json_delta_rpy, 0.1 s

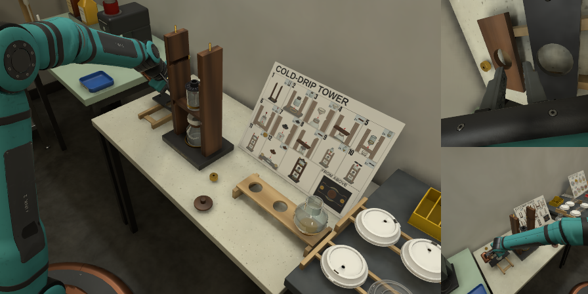R 860 99 70, 54 -15 -83, -80 23 -56, 24. Base. Camera -48 -600 804, 65 37 -67, 50 -87 0

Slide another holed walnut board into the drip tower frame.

{"arm": {"position": {"x": 4.2, "y": -1.2, "z": -8.1}, "rotation": {"roll": 0.0, "pitch": 0.1, "yaw": 0.5}}}
